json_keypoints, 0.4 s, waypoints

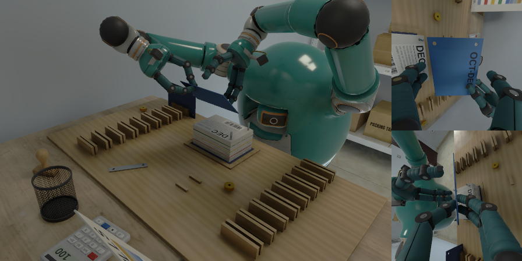R 425 -69 226, -53 63 -56, 73 1 -68, 0, tips 0 -7 144, 12 6 146, -12 6 146. L 374 -17 220, 74 1 -68, 68 1 74, 116, tips 0 67 145, 12 -66 147, -12 -66 147. Base. Camera 963 488 512, -62 -62 -48, -71 70 2
{"right": {"points": [489.3, -144.9, 293.7, 418.2, -69.1, 233.0, 432.8, -68.8, 219.4], "thumb": [0.0, -6.6, 144.4], "index": [11.5, 6.4, 145.9], "middle": [-11.5, 6.2, 145.8]}, "left": {"points": [285.4, -17.7, 301.3, 419.6, -16.7, 270.2, 328.1, -17.5, 170.2], "thumb": [0.0, 67.1, 145.2], "index": [11.5, -65.6, 146.7], "middle": [-11.5, -65.5, 146.7]}, "base": [0.0, 0.0, 0.000]}

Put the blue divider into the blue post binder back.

{"right": {"points": [489.4, -145.2, 293.8, 418.3, -69.4, 233.0, 432.9, -69.1, 219.4], "thumb": [0.0, 15.5, 131.1], "index": [11.5, -11.5, 137.0], "middle": [-11.5, -11.4, 136.7]}, "left": {"points": [298.0, -26.1, 297.2, 429.6, -19.2, 257.1, 331.9, -23.7, 163.7], "thumb": [0.0, 66.6, 145.8], "index": [11.5, -65.5, 146.4], "middle": [-11.5, -66.4, 146.4]}, "base": [-0.4, 0.2, 0.000]}
